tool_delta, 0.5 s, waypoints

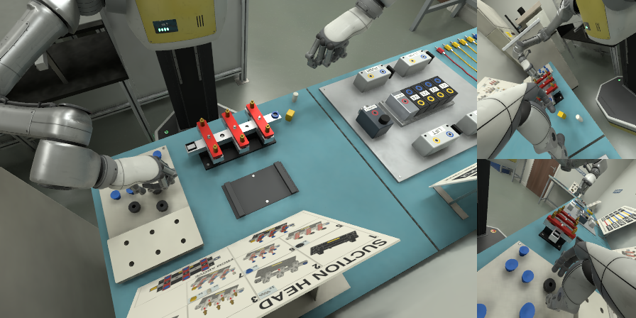R -213 600 283, 0 100 0, 91 0 42, 43, tips 14 21 134, 25 80 135, 6 80 135, -11 43 71. L 232 490 596, 0 100 0, 90 0 43, 28, tips 15 -20 122, 16 -82 123, 7 -47 80, -11 -43 71. Base. Camera 642, 0 86 51, 100 0 0

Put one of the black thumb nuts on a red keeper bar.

R500500519500500500478t501515499i500487499m500488499r500500498 L500500500500500500501t500501500i500500500m500500500r500500500 B500500500
